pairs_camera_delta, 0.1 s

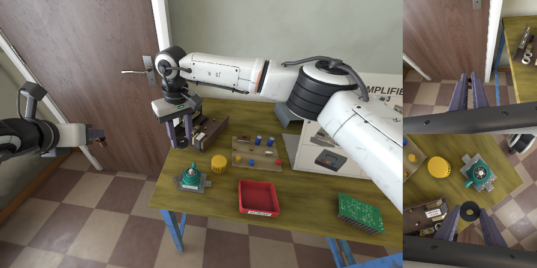R -68 23 545, 0 73 69, -85 36 -39, 44. L -317 -2 483, -2 -3 100, 100 -2 2, 9. Base. Head -11 43. Camera 1318, 0 -73 -68

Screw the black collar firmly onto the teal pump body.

R: position x=+9 y=+8 z=-20 rotation rx=+0.0 ry=-6.2 rz=-5.8 grip=-10 | L: position x=+0 y=+0 z=+0 grip=-9 | base forward=+0 left=+0 turn_left=+0.0
